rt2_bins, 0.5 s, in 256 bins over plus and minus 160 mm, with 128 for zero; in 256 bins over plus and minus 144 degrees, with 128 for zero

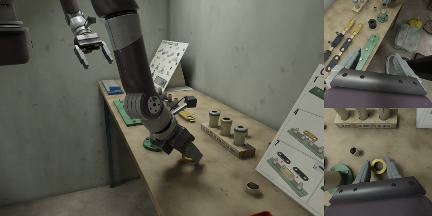R 418 -458 24, 66 -5 -75, -8 -100 -1, 43. L 403 32 219, 7 -68 -73, -99 1 -10, 94. Base. Camera -12 -846 347, 61 72 -32, 76 -65 0

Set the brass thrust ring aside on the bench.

0 128 129 124 128 128 128 99 128 128 128 128 128 128 0 128 128 128
